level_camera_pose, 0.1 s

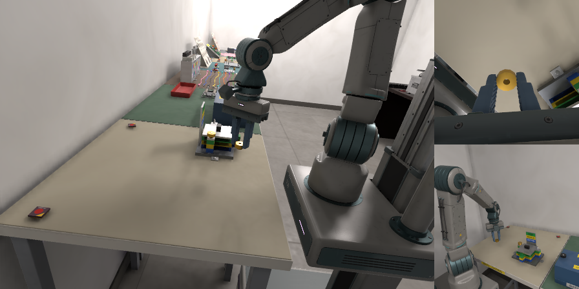R 89 277 613, 0 100 -1, -80 0 61, 25. Camera 393, 4 43 90, 100 -10 0
R522569403500600499420500561025

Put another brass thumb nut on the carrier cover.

R518568420500600500406500535019
